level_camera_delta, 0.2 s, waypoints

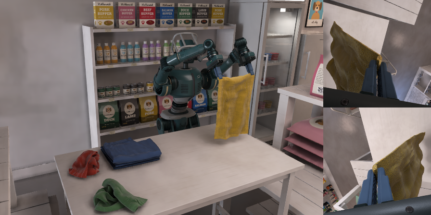R 340 375 1636, 25 83 -50, -38 56 74, 4. L 554 373 1741, 26 83 -50, 38 -56 -74, 4. Base. Camera 1723, 0 33 95, 100 -1 0

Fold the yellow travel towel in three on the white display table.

R500499501500500500496 L499499501500500500496 B500500500
